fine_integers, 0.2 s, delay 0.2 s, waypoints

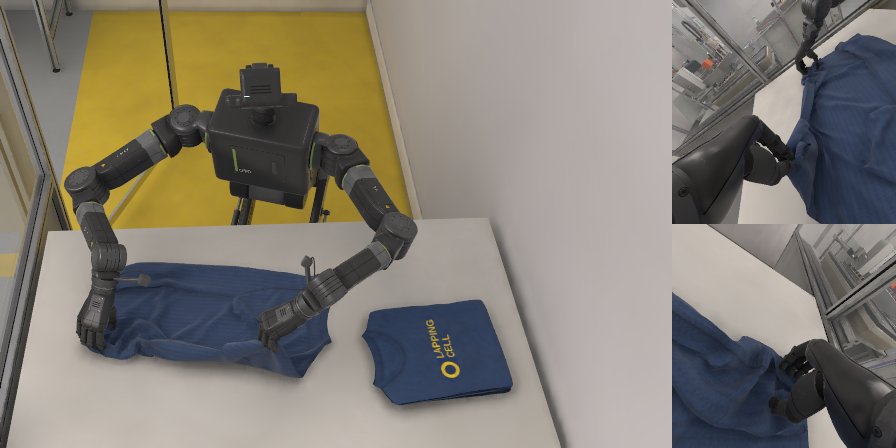R 653 -257 820, 2 0 -100, 100 -8 2, 43, tips 15 18 124, 21 76 125, 4 75 126, -12 76 122, -27 78 109. L 633 175 953, 4 -8 -100, -46 89 -9, 0, tips 14 -36 125, 21 -49 125, 6 -49 126, -12 -47 122, -27 -49 109. Base. Camera 1531 393 2465, -65 -7 -76, -19 98 8
65328,-25714,82009,23005,21199,196,4260,1451,1775,12385,2123,7572,12528,370,7498,12558,-1247,7602,12196,-2731,7764,10910,63340,17519,95311,-7343,30274,-1391,0,1427,-3600,12490,2070,-4946,12536,615,-4850,12592,-1246,-4723,12166,-2738,-4902,10874,0,0,0

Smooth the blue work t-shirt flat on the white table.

65352,-25671,81627,23005,21195,183,4175,1551,1875,12485,2119,7578,12526,373,7510,12558,-1252,7608,12192,-2727,7770,10907,63345,17509,95313,-7405,30260,-1388,0,1948,-7259,10698,1888,-2869,11549,444,-3891,11991,-1231,-4770,12161,-2735,-4986,10916,-60,16,2
